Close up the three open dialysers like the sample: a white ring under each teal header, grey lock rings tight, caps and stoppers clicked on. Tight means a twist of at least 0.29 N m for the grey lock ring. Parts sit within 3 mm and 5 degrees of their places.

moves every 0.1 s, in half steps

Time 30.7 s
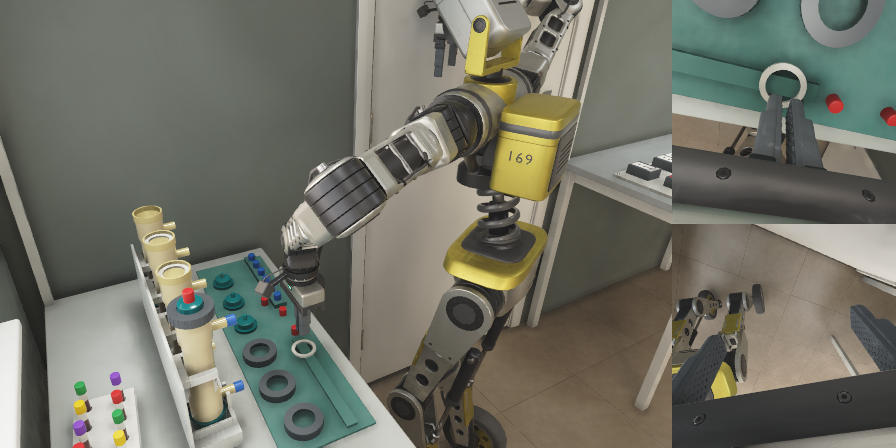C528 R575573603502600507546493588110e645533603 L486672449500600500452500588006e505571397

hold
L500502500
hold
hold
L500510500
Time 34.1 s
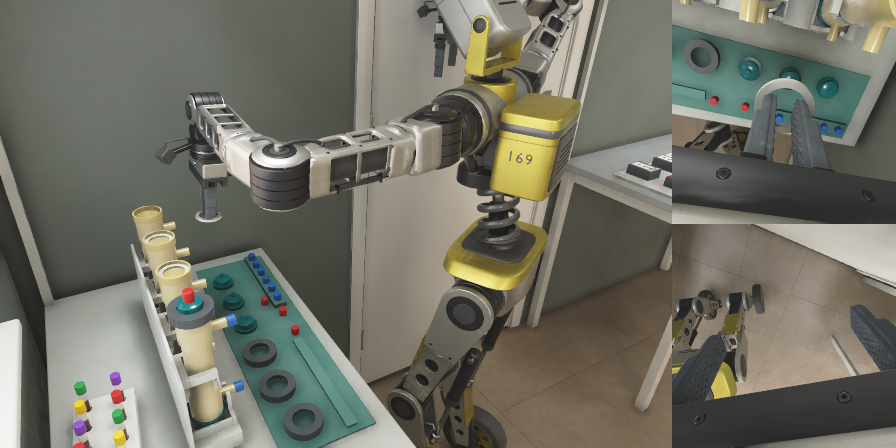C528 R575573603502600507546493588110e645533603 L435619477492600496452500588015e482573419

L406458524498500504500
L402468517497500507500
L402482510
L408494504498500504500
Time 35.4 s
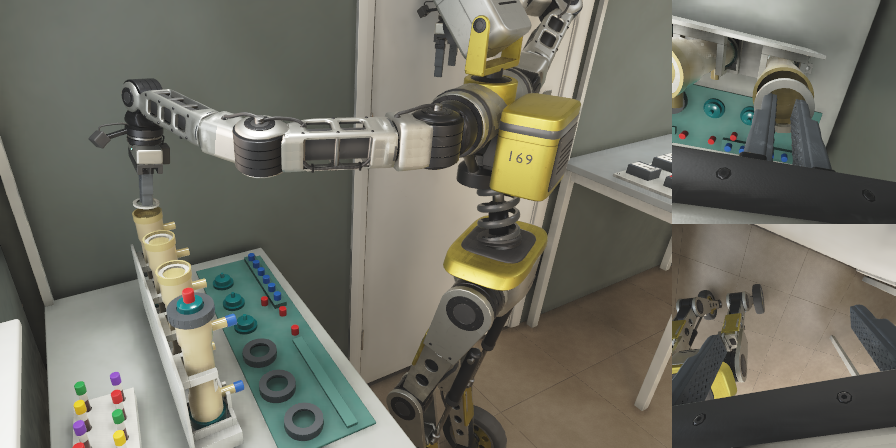C528 R575573603502600507546493588110e645533603 L405617480488599493452500588015e471571444

L496520498
L503512501
L507506503
L505504504
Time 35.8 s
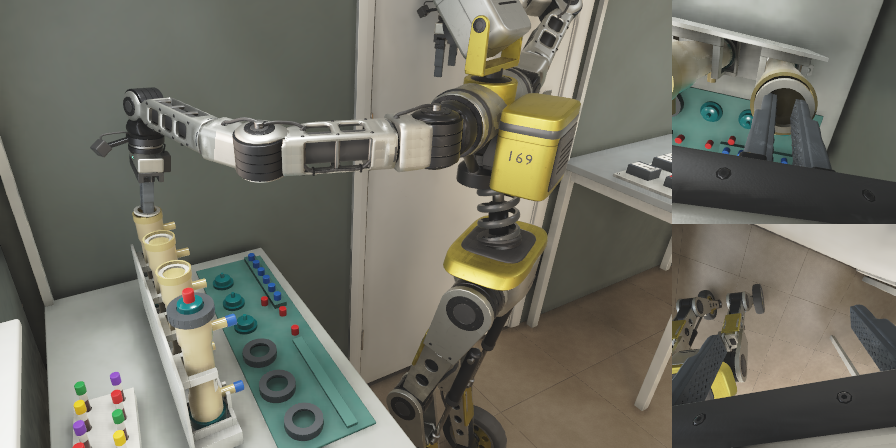C528 R575573603502600507546493588110e645533603 L405620480487599494452500588015e472573444

L501504502
L500508500502500496500
L497508499505500492500
L497510499508500486500
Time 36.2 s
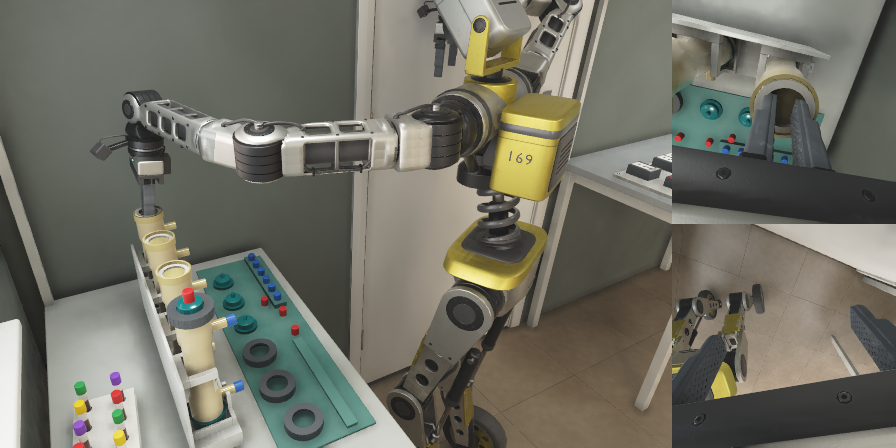C528 R575573603502600507546493588110e645533603 L405621480490599495452499588015e471573445

L497510499509500480500
L499506498508500486500
hold
hold
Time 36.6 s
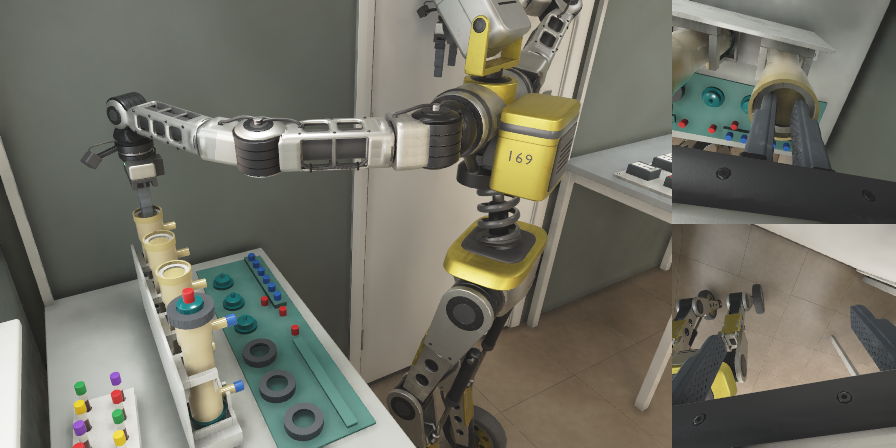C528 R575573603502600507546493588110e645533603 L405622480499600500452499588015e471573450

hold
hold
L500502500500500500493
hold
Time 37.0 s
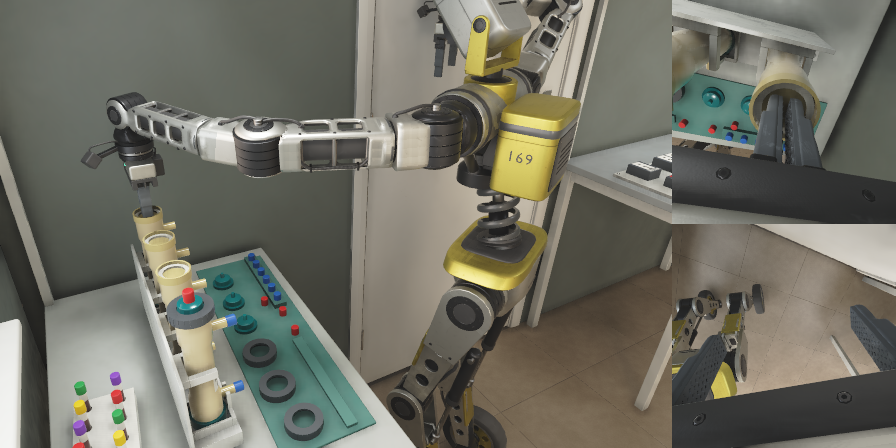C528 R575573603502600507546493588110e645533603 L405622480499600500452499588005e471573450

hold
hold
L500492500
L500476500
L506458501
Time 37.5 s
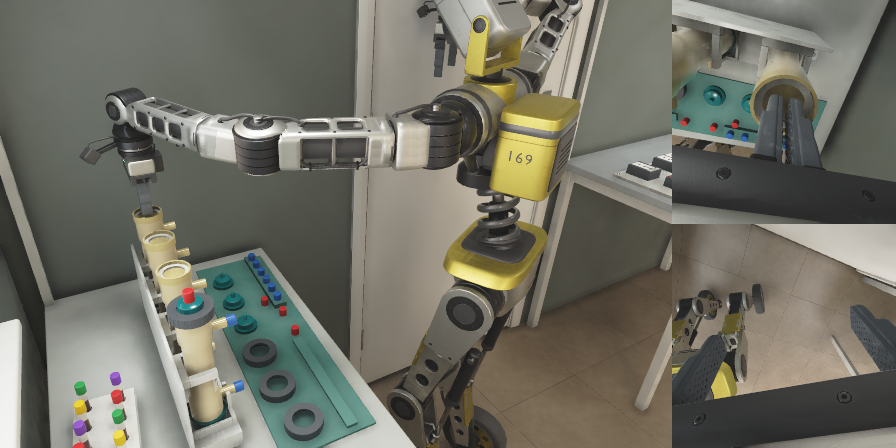C528 R575573603502600507546493588110e645533603 L405620480499600500452499588005e471572450

L515446502
L534450505500500500540
L557470512500500500540
L578494512499500498530
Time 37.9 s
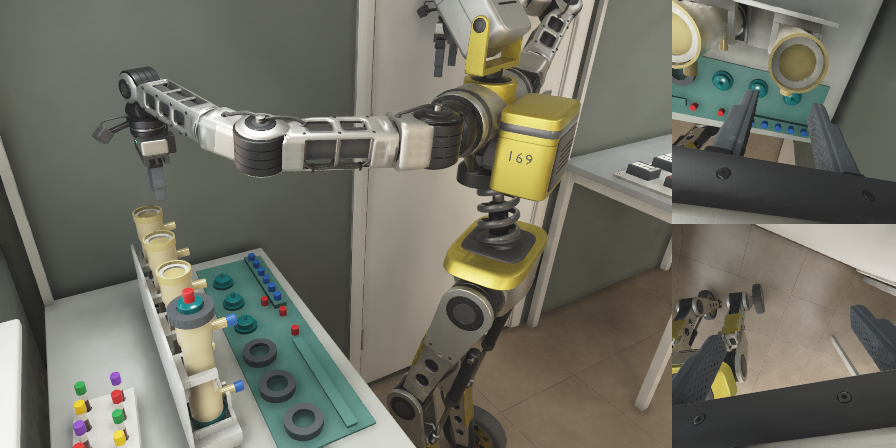C528 R575573603502600507546493588110e645533603 L414611482499600500452499588050e472570443

L595514509
L599532504
L592550496
L578568489
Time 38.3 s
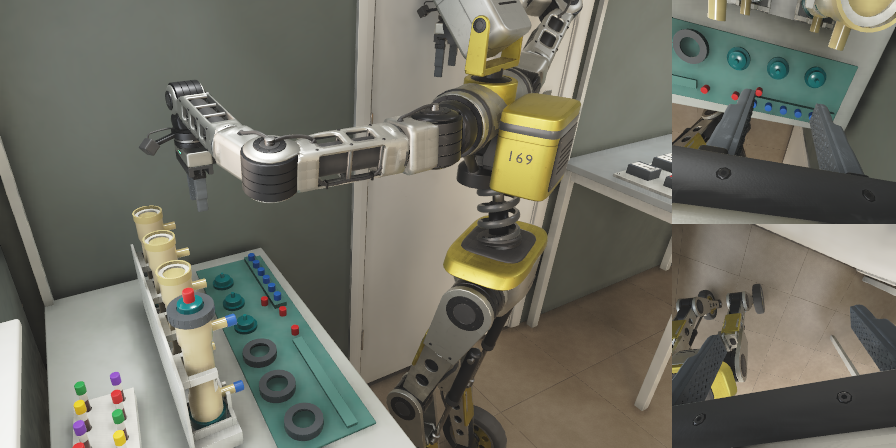C528 R575573603502600507546493588110e645533603 L434618482499600500452500588050e477574427

L565582483
L553590476
L541596472
L533598470
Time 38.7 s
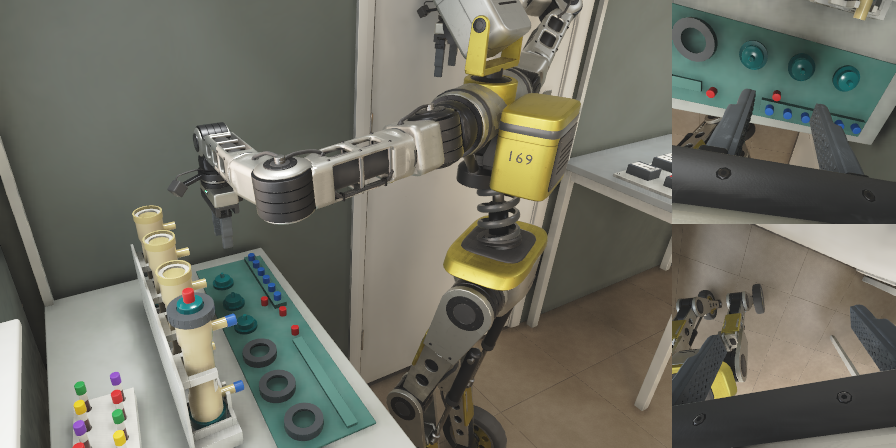C528 R575573603502600507546493588110e645533603 L444638477500600500452500588050e483578418

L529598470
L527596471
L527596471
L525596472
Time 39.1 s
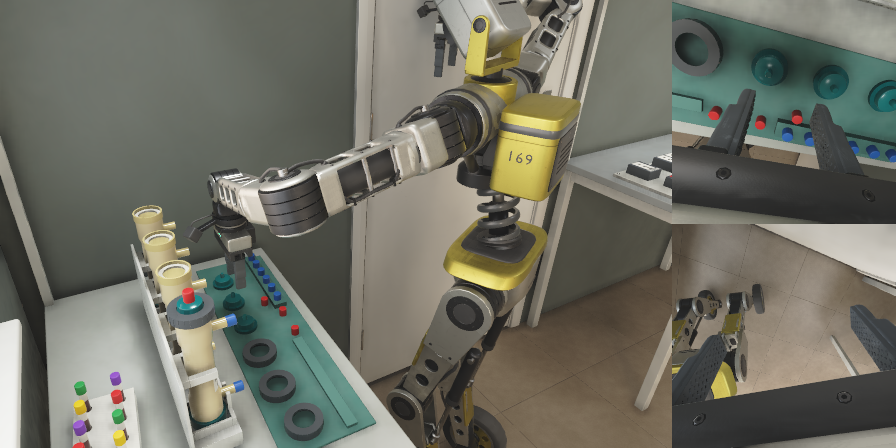C528 R575573603502600507546493588110e645533603 L449656471500600500452500588050e487581413

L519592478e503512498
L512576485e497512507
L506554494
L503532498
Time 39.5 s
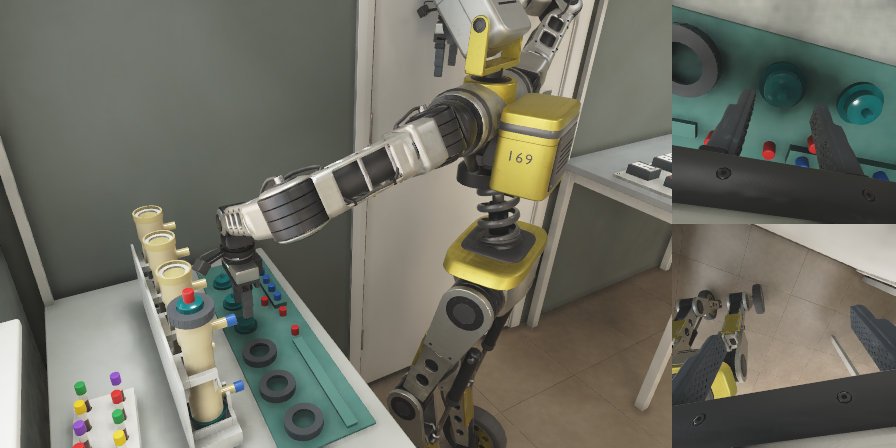C528 R575573603502600507546493588110e645533603 L453672468500600500452500588050e487584414

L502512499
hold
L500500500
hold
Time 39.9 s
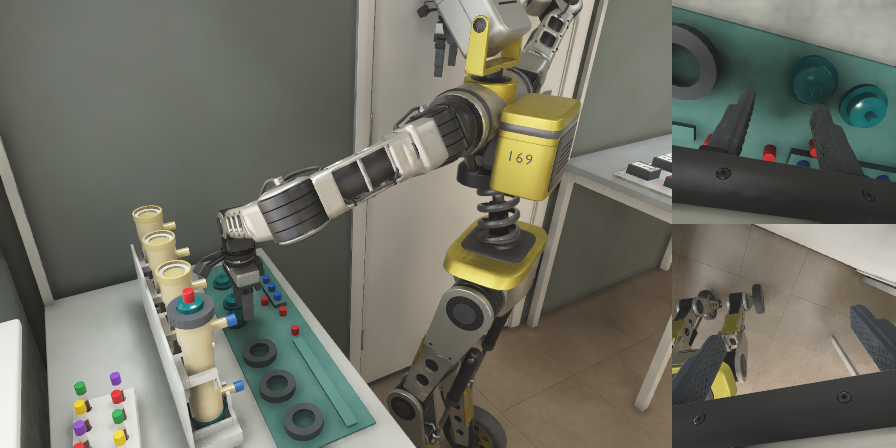C528 R575573603502600507546493588110e645533603 L453674468500600500452500588050e487584414

L492502505
L481504514
L477514517
L481528512
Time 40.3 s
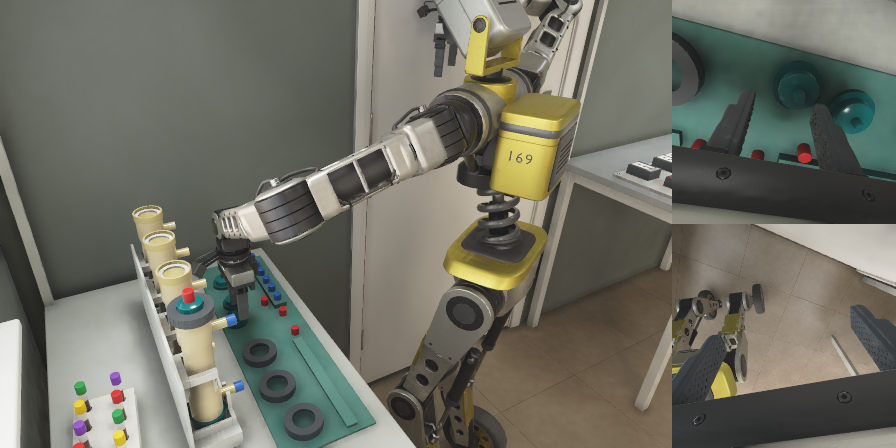C528 R575573603502600507546493588110e645533603 L449676470500600500452500588050e485586417

L492538505
L497536502
L500524500
hold
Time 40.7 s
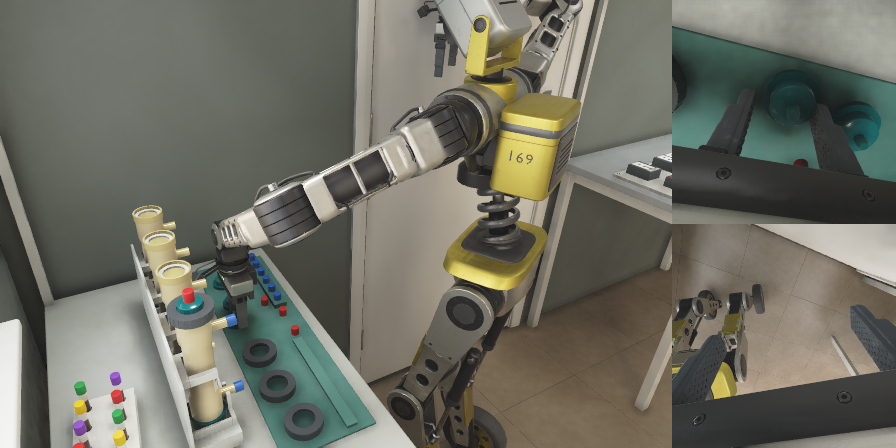C528 R575573603502600507546493588110e645533603 L448683471500600500452500588050e484589420

L499506498500500500500
hold
L500500500500500500475
hold
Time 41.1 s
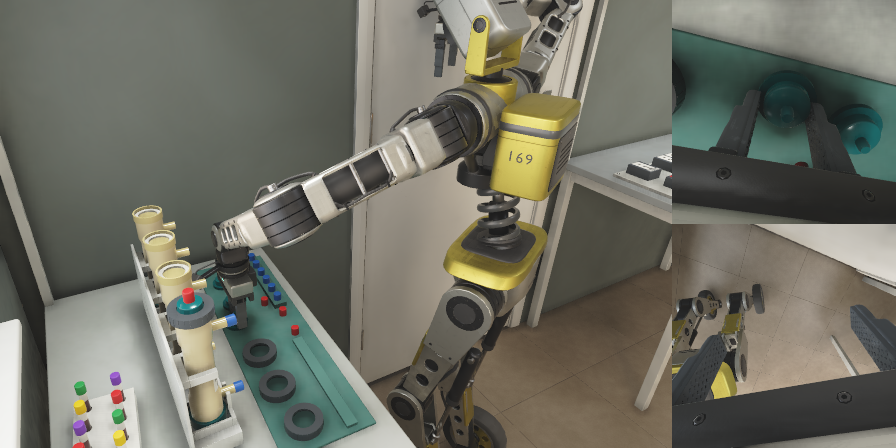C528 R575573603502600507546493588110e645533603 L448683471500600500453500588036e484590420

hold
hold
L500490500
L500474500
L501450497
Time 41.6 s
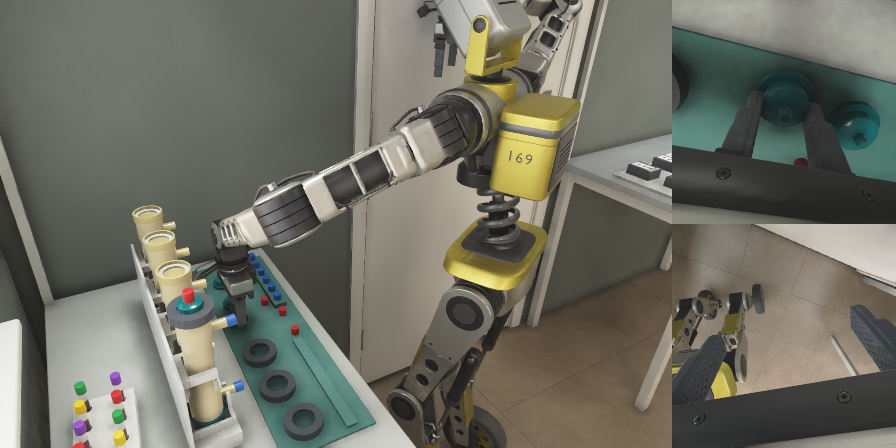C528 R575573603502600507546493588110e645533603 L448680471500600500453500588036e484589420

L500428493
L503412482498500501500
L505406471499500503500
L504404462498500504500
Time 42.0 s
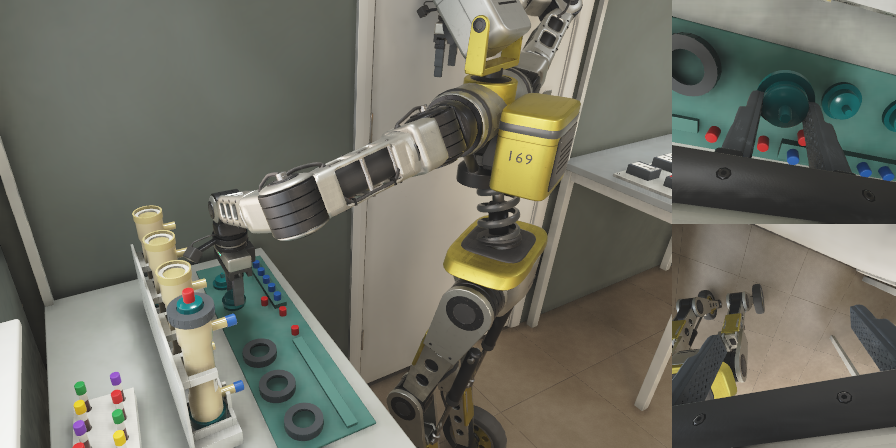C528 R575573603502600507546493588110e645533603 L449666468499600500453500588036e488581412

L504404457
L506406456497500502500
L506406456498500504500
L506406456498500504500
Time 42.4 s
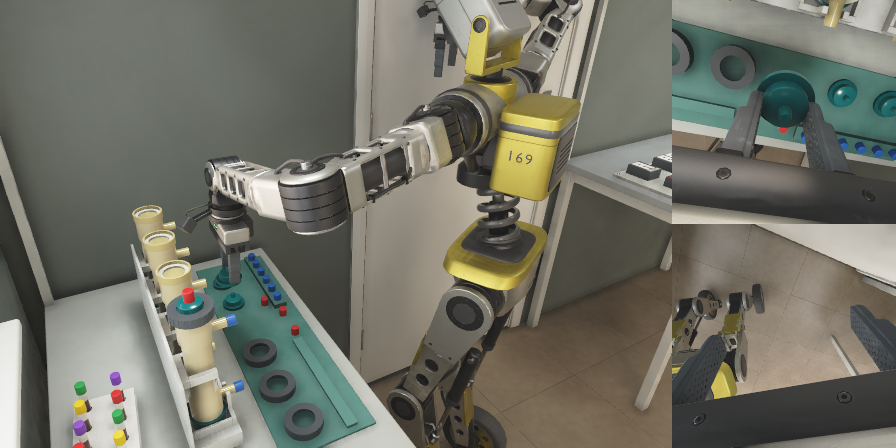C528 R575573603502600507546493588110e645533603 L450642458495600498452500588036e496574403

L503406456498500504500
L498410452498500504500
L490414447498500504500
L479422440498500504500
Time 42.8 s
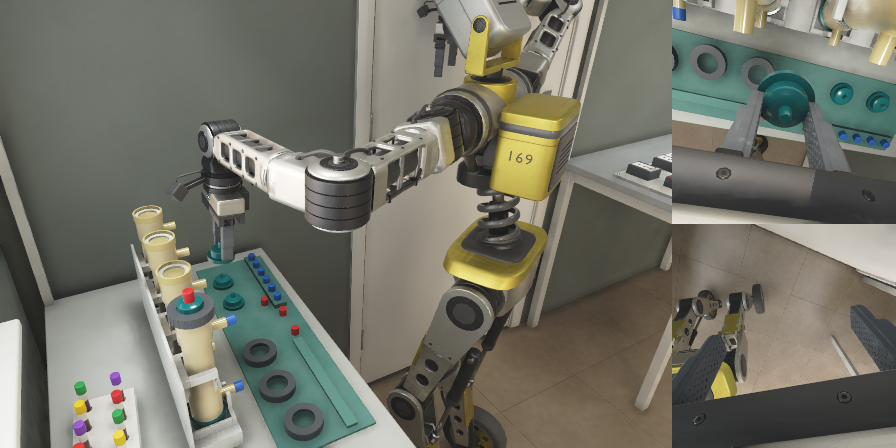C528 R575573603502600507546493588110e645533603 L450625449493600497453499588036e504569397

L462434432498500504500
L449454430497500502500
L441474433497500502500
L444490445498500504500
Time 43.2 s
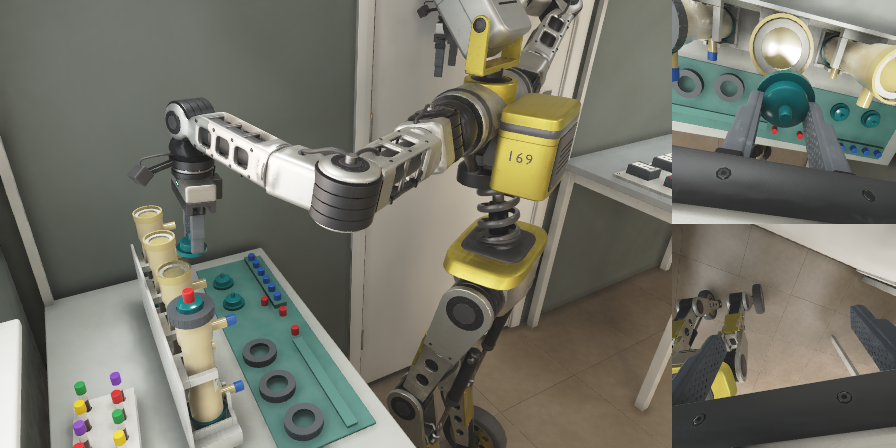C528 R575573603502600507546493588110e645533603 L440612433491599495453500588036e505569397

L459500462
L476502480
L490502492
hold
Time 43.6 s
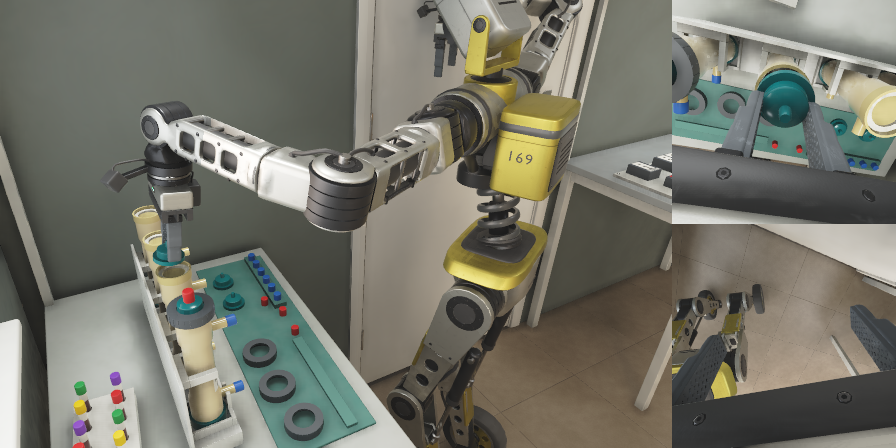C528 R575573603502600507546493588110e645533603 L434612428489599495453499588036e503569398

L500500500
hold
L501508502
L504520502
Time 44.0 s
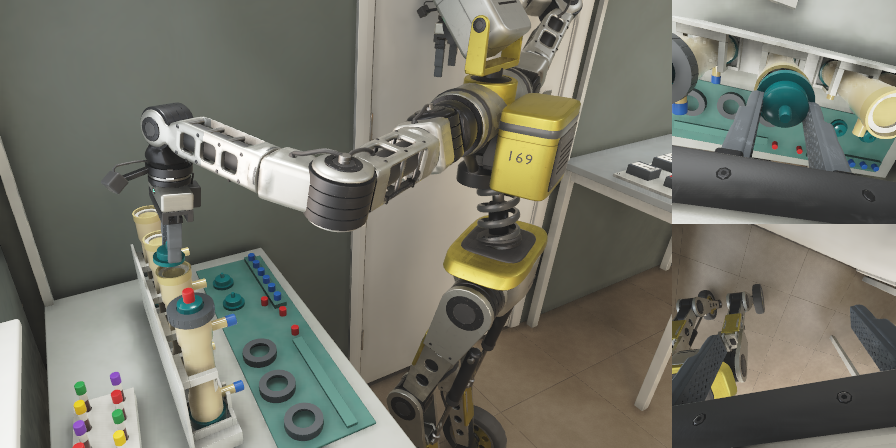C528 R575573603502600507546493588110e645533603 L434613428489599495453500588036e503569398

L506526501498500501500
L503522501
L501516502500500500500
L504508502e501506497
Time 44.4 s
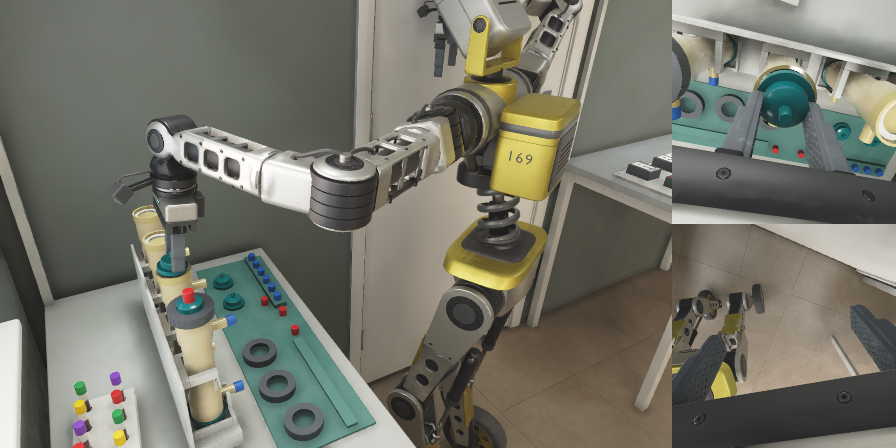C528 R575573603502600507546493588110e645533603 L435618428489599494453500588036e504569397

L507504503e501506497
L503502501
L500504500503500493500
L497506499506500487500
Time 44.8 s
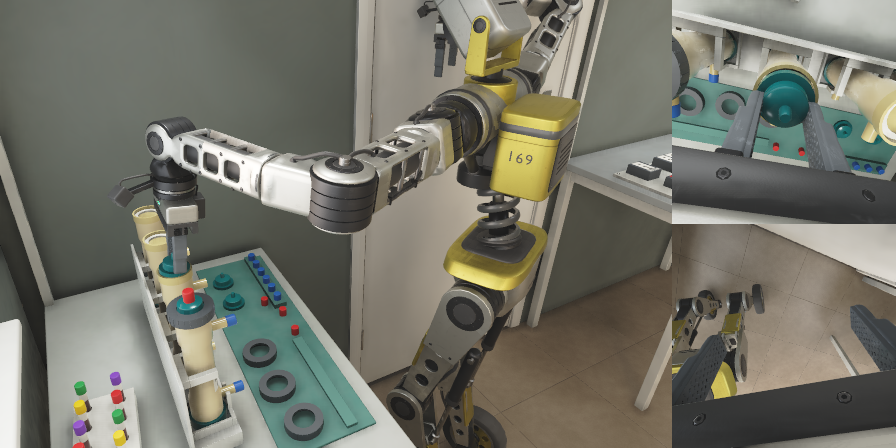C528 R575573603502600507546493588110e645533603 L435618428492600495453500588036e504570397

L497506499508500486500
L497506499507500489500
L499502498505500492500
hold
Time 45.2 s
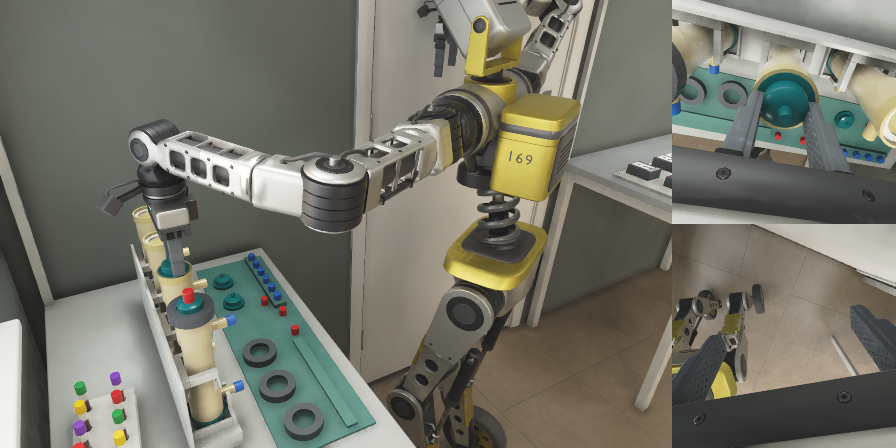C528 R575573603502600507546493588110e645533603 L435619428500600500453500588036e501571399

hold
hold
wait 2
L500502500500500500513
hold
